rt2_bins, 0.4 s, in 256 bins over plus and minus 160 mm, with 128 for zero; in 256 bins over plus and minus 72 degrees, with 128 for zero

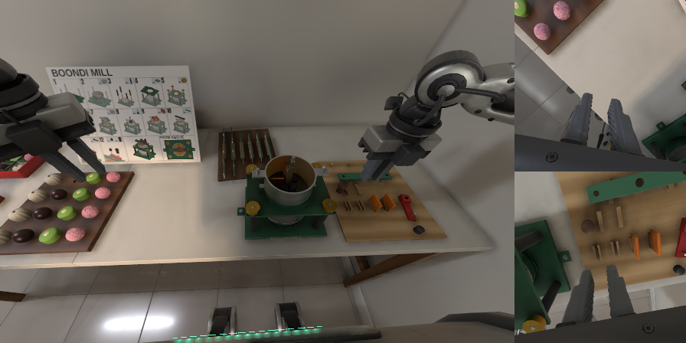R 358 -283 989, 0 1 -100, -1 -100 -1, 17. L 341 290 1061, 1 0 -100, 57 -82 0, 20. Base. Camera 118 -5 1295, 66 -4 -75, -6 -100 0

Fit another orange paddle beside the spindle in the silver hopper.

0 123 84 92 128 128 128 216 128 128 128 128 128 128 208 128 128 128
